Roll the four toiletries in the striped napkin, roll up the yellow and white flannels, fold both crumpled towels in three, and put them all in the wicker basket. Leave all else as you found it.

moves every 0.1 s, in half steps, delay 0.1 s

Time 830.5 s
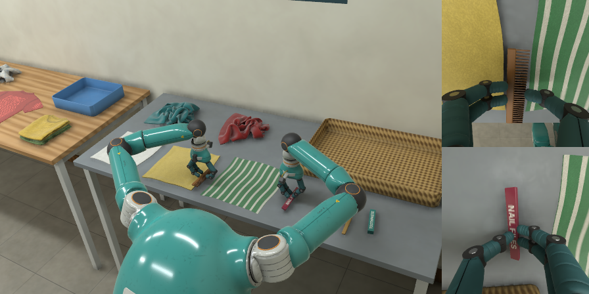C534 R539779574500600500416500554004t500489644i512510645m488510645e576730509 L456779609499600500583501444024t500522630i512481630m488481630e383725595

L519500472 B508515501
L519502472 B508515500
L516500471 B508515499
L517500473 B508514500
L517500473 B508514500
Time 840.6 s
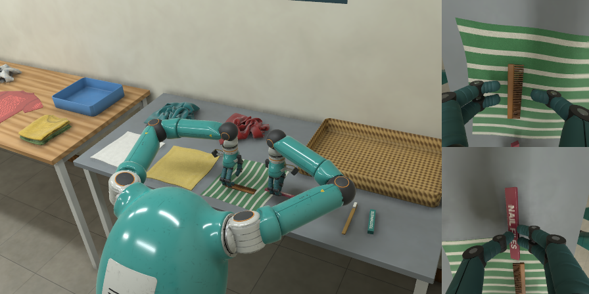C534 R528777577500600500449500414004t500489644i512510646m488510646e571729516 L483777601500600501551499586046t500532630i512469631m488469631e412725622

L424486544t500504503i500496504m500495504
L424486544t500503504i500495506m500495506
L424486544t500504505i500496505m500496505
L427486542t500502503i500497504m500498504
L439490535t500502503m500499502
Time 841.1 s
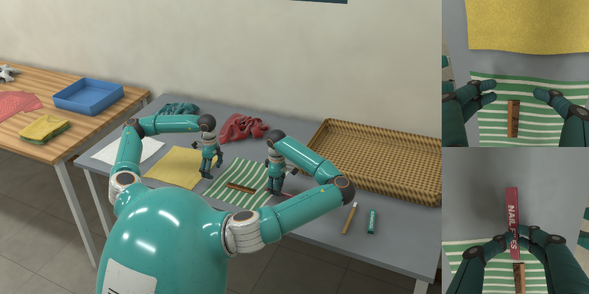C534 R528777577500600500449500414004t500489644i512510646m488510646e571729516 L463773613500600501551499586057t500537636i512463637m488463637e389723624

L456492524
L477496512
Lt500501500
hold
hold
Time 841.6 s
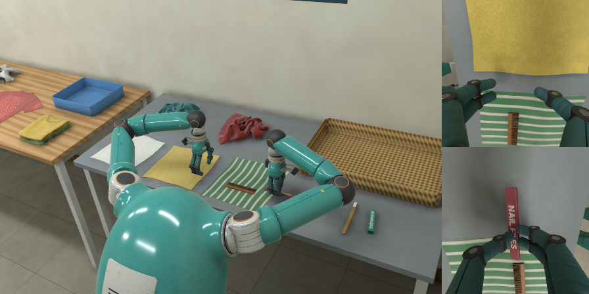C534 R528777577500600500449500414004t500489644i512510646m488510646e571729516 L457773616500600500551500586060t500539637i512462638m488462639e383723623

R486500508
R470500516
R453500526
R438500533
R433500536
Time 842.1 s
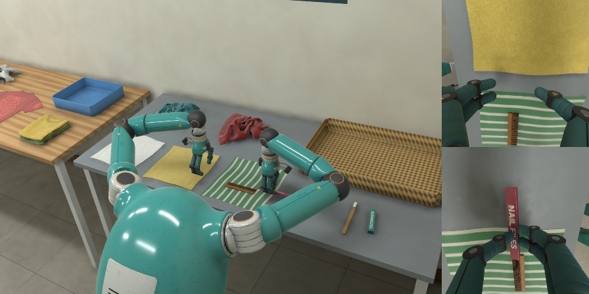C534 R519777582500600500449500414004t500489644i512510646m488510646e567730525 L457773616500600500551500586060t500539637i512462638m488462639e383723623

R433500536
R433498536
R433500536
R433500536e452496554
R437500534e454490545 Le497494499
